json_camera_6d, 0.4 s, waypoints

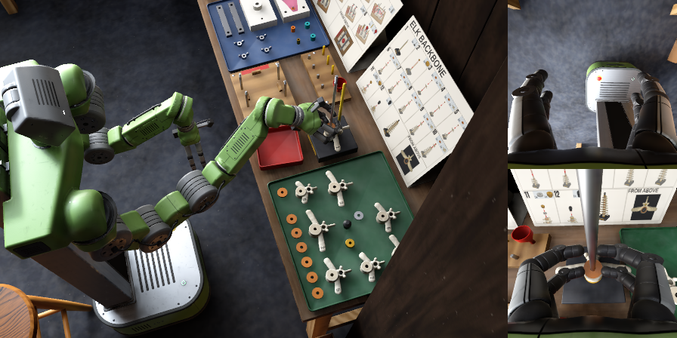R 246 -139 1497, 81 7 59, 27 84 -47, 15, tips 18 -18 129, 18 13 128, -18 20 131, -18 -19 130. L -211 -73 1736, 7 47 88, 28 84 -47, 126, tips 18 74 147, 18 -74 147, -18 -74 147, -18 74 147. Base. Camera 2196, -7 -47 -88
{"right": {"position": [0.246, -0.139, 1.497], "rotation": [0.523, -0.542, -0.658, 0.273, 0.838, -0.473], "gripper": 0.015, "thumb": [0.018, -0.018, 0.129], "index": [0.018, 0.013, 0.128], "middle": [-0.018, 0.020, 0.131], "ring": [-0.018, -0.019, 0.130]}, "left": {"position": [-0.211, -0.073, 1.736], "rotation": [0.958, -0.277, 0.072, 0.278, 0.838, -0.469], "gripper": 0.126, "thumb": [0.018, 0.074, 0.147], "index": [0.018, -0.074, 0.147], "middle": [-0.018, -0.074, 0.147], "ring": [-0.018, 0.074, 0.147]}, "base": [0.000, 0.000, 0.000]}

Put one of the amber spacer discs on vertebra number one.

{"right": {"position": [0.247, -0.136, 1.504], "rotation": [0.523, -0.542, -0.658, 0.273, 0.838, -0.473], "gripper": 0.038, "thumb": [0.018, -0.027, 0.131], "index": [0.018, 0.027, 0.130], "middle": [-0.018, 0.028, 0.130], "ring": [-0.018, -0.028, 0.130]}, "left": {"position": [-0.211, -0.073, 1.736], "rotation": [0.958, -0.278, 0.071, 0.278, 0.839, -0.468], "gripper": 0.126, "thumb": [0.018, 0.074, 0.147], "index": [0.018, -0.074, 0.147], "middle": [-0.018, -0.074, 0.147], "ring": [-0.018, 0.074, 0.147]}, "base": [0.000, 0.000, 0.000]}
